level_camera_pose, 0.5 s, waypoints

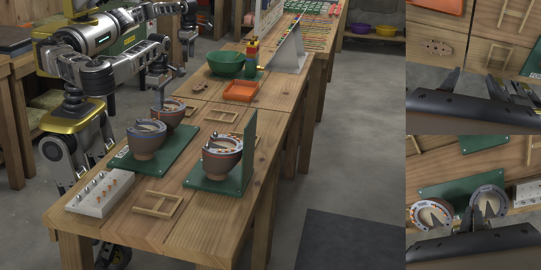R -130 605 1427, 0 100 0, -31 0 -95, 5. L -49 590 1931, 0 100 0, -34 0 -94, 60. Base. Camera 1653, 1 44 90, 100 -2 0
R468651607500600500469500405005 L488647733500600500466500406060 B500500500

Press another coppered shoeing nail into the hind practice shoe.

R467654607500600500469500405000 L488647733500600500467500406060
